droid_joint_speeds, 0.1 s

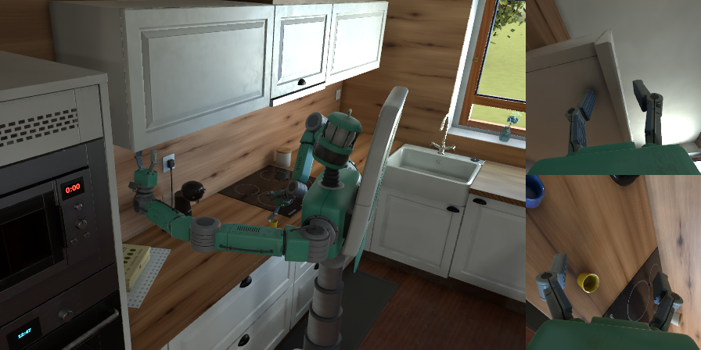R joints 134 44 5 144 9 62 84, 425 -375 144, 73 -13 -67, 43 -68 60, 116. L joints 91 22 86 47 -93 91 77, 689 258 616, -2 -10 99, -98 21 0, 60. Torso joints 407. Base. Camera -251 1578 1211, 31 -86 -39, -93 -36 4

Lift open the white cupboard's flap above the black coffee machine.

[0.00, 0.00, 0.00, 0.00, 0.00, 0.00, 0.00, 0.00, 0.03, 0.05, 0.00, 0.09, 0.01, -0.03, -0.04, 0.48, 0.000, 0.000, 0.000, 0.00]
